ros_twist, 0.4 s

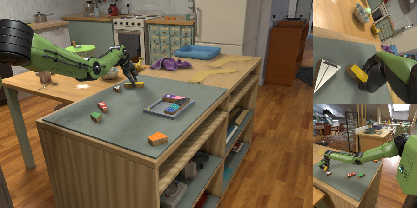R 733 -378 35, -2 -40 -92, 99 10 -6, 26, tips 15 26 124, 24 66 125, 6 69 125, -10 40 63. Base. Camera -636 -626 516, 91 9 -40, 8 -100 -3

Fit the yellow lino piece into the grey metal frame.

twist: {linear: {x: 0.001, y: 0.000, z: 0.104}, angular: {x: 0.00, y: 0.00, z: 0.00}}
gripper: {position: 0.012}
thumb: {thumb_x: 0.000, thumb_y: 0.002, thumb_z: 0.000}
index: {index_x: -0.001, index_y: -0.006, index_z: 0.000}
middle: {middle_x: 0.000, middle_y: -0.004, middle_z: 0.001}
ring: {ring_x: 0.000, ring_y: 0.000, ring_z: -0.007}
cmd_vel: {linear: {x: 0.000, y: 0.000}, angular: {z: 0.000}}
